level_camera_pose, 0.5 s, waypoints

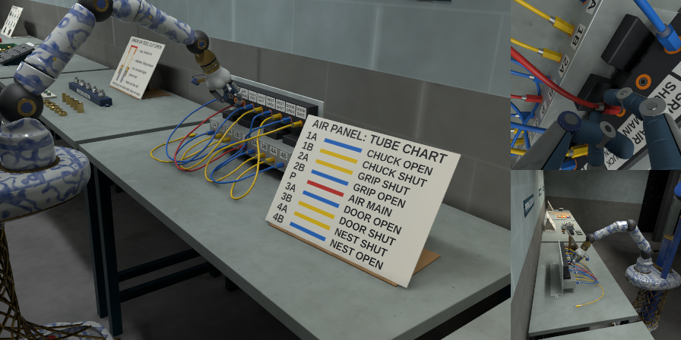R -70 419 1719, 42 85 30, 69 -52 50, 29, tips 0 29 103, 17 9 147, -16 10 147. Base. Camera 609, 1 36 93, 100 -2 0
R482605680542585530569448550029t500500500i500500500m500500500 B500500500

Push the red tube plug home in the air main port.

R483604680542586530569448550004t500500499i482491492m518490491
